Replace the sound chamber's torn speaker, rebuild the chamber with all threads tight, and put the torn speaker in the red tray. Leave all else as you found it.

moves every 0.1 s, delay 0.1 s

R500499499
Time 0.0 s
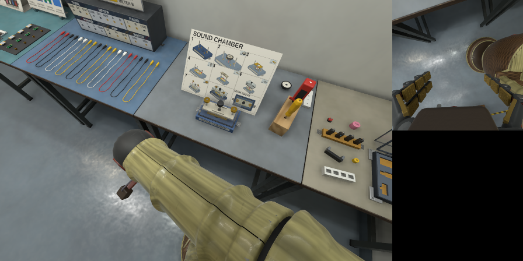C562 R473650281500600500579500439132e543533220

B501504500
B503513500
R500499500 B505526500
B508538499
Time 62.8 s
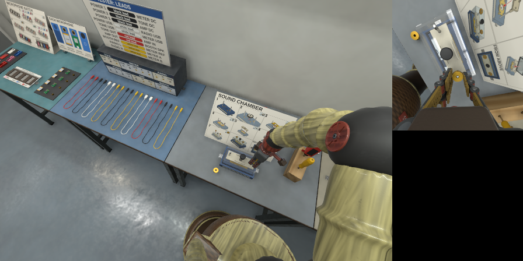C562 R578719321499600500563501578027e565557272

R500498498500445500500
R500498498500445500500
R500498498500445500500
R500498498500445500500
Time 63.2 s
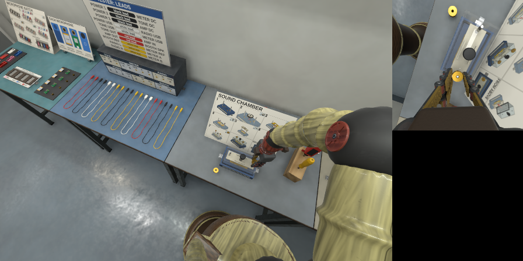C562 R578719321499600499485500599027e565557272

R500498498500445500500
R500498498500449500500
R500498498500468500500
hold
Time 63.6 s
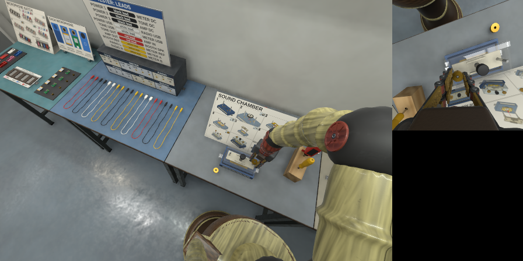C562 R578718321500600499418500557027e565557272

hold
hold
R500498498500500500510
hold
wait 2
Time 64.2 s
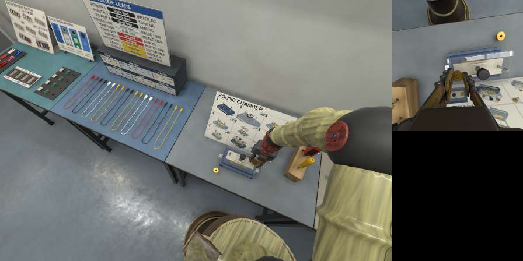C562 R578718321500600499413500548027e565557272

hold
hold
R500499499500513500500
R500499499500535500500
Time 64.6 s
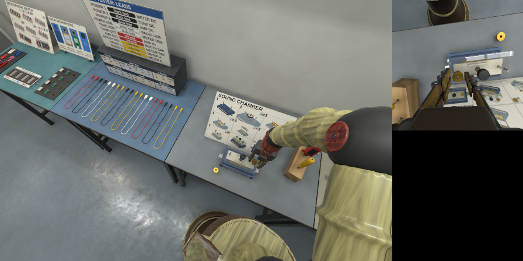C562 R578718321500600499413500549037e565557273

R500499499501549500500
R500498499501554500500
R500498498500555500500
R500498499500555500500
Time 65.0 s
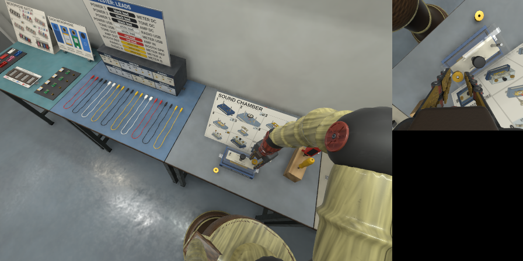C562 R578719321499600500460500592037e565557272

R500499499500554500500
R500498499500554500500
R501498499500555500500
R501498498500555500500
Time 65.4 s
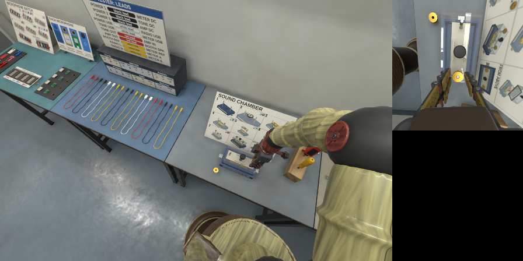C562 R578718321499600500540500592037e565557273

R500499498500554500500
R500499499500554500500
R500498499500555500500
R500498499500555500500
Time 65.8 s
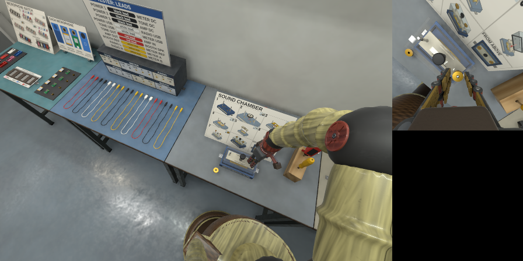C562 R578719321500600500595500532037e565557273

R500498498500554500500
R500499498500554500500
R500499499501555500500
R500498499501555500500
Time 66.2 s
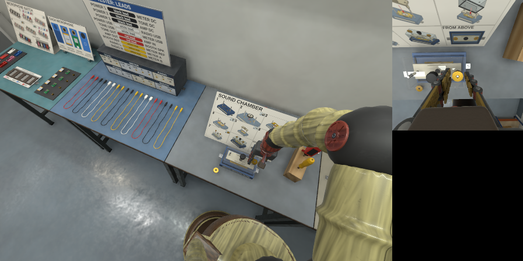C562 R578718321500600500588500452037e565557273

R500498498500555500500
R500498498500555500500
R501499499500554500500
R501498499500554500500
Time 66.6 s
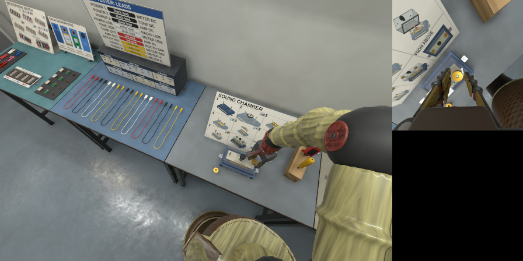C562 R578718321501600500524500403037e564557273

R500498498501555500500
R500498498501555500500
R500499498500554500500
R500499499500554500500
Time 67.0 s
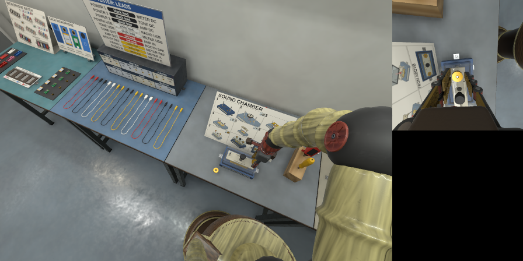C562 R578718321500600500445500417037e565557272

R500498499500555500500
R500498499501555500500
R500498499501542500500
R500498498500520500500
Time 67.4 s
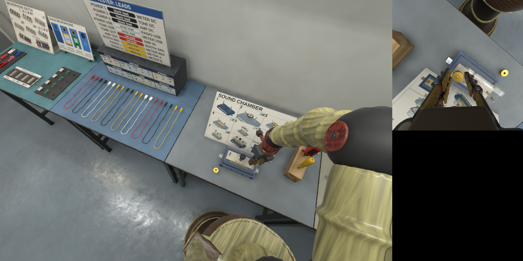C562 R578718321500600499401500484037e565557272

R500498499
hold
hold
R500499499500500500486
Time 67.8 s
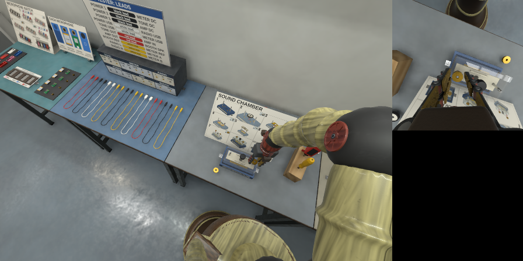C562 R578718321500600499400500502037e565557273

hold
hold
R501498498
hold
hold
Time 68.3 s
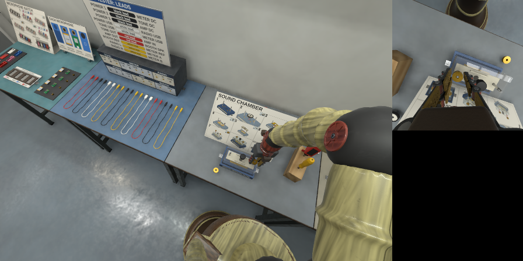C562 R578719321500600499400500502029e565557273

hold
hold
R501498499500487500494
R501498499500465500500
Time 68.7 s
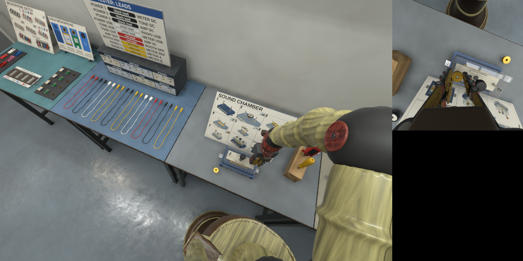C562 R578719321500600499400500500027e565557273

R501498499500451500500
R500498499500446500500
R500498499500444500500
R500498499500445500500
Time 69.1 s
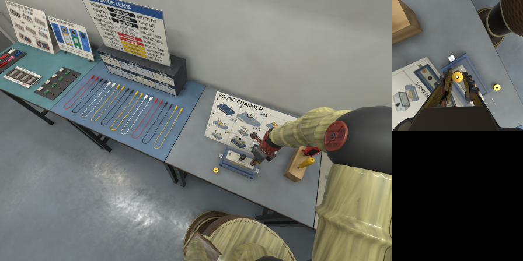C562 R578719321501600499425500433027e565557273

R500498499500446500500
R500498499500445501500
R500498499500445501500
R500498499500445500500
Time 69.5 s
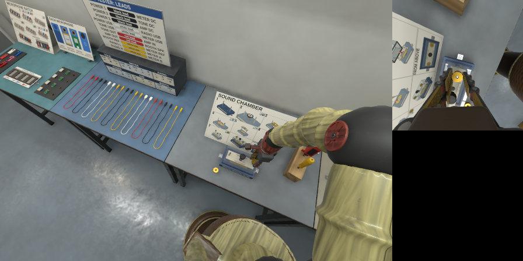C562 R578719321500600500499500400027e564557273

R499498499500445500500
R499498499500445500500
R499498498500446500500
R499498498500446500500
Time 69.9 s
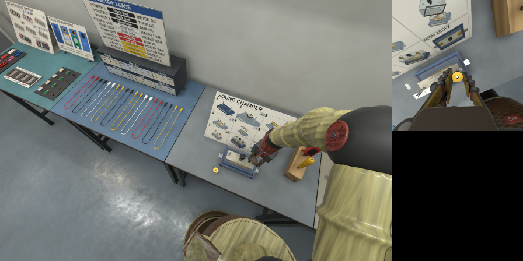C562 R578718321501600500573500432027e564557273

R499498498500445500500
R499498498499445500500
R499498498499445500500
R499498497500445500500
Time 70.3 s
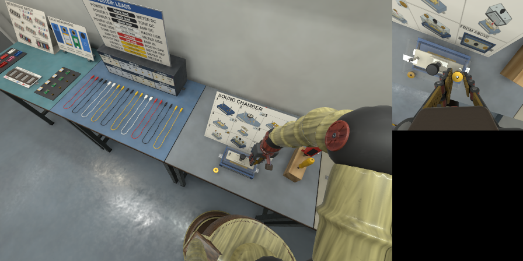C562 R578718321500600500600500507027e564556273

R499498497500445500500
R499498497499446500500
R500498497499446500500
R500498497500445500500
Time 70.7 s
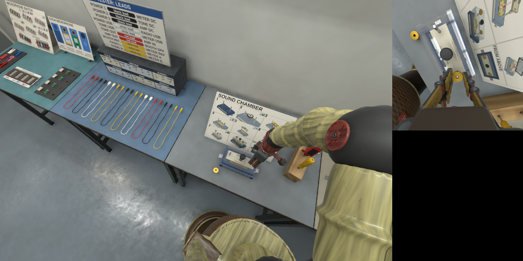C562 R578718321500600500562500578027e565556272

R500498497500445500500
R500498497499445500500
R500498497500445500500
R500498498500445500500
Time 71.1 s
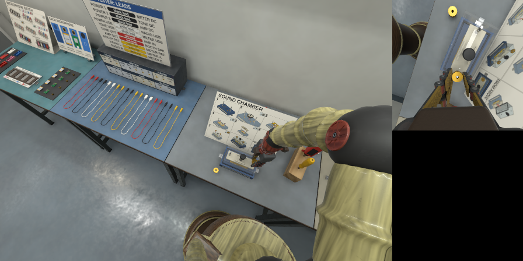C562 R578718321499600500484500599027e565556273

R500498498500446500500
R501498498500446500500
R501498498500457499500
R501498498500479499500
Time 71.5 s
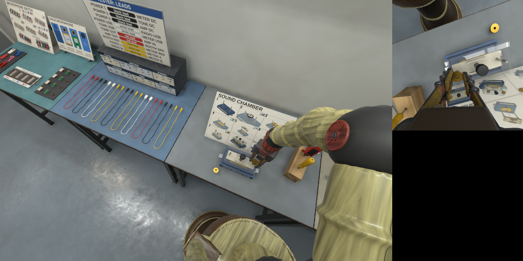C562 R578718321500600499418500557027e565557273

hold
hold
R500498499500500500500
hold
hold
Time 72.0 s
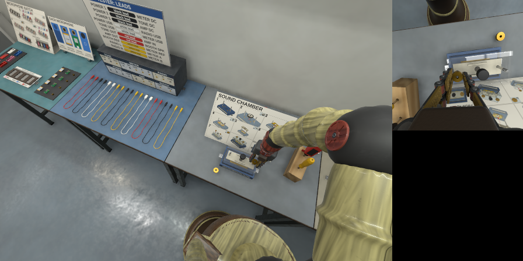C562 R578718321500600500412500548027e565556273

hold
R500498499500500500510
hold
hold
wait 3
